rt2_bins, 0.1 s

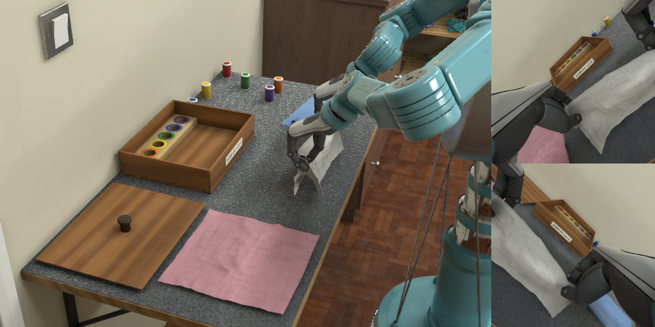R 405 91 101, 0 0 -100, 100 0 0, 0, tips 16 29 123, 21 43 123, 4 43 123. L 403 283 102, -1 0 -100, -100 -1 1, 0, tips 19 -48 121, 21 -62 123, 5 -46 125. Base. Camera 101 1450 845, 30 -79 -53, -93 -36 1

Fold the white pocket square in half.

0 128 128 128 128 128 128 255 128 128 128 128 128 128 128 128 128 128 128 128 128 128 128 255 128 128 128 128 128 128 128 128 128 128 128 128
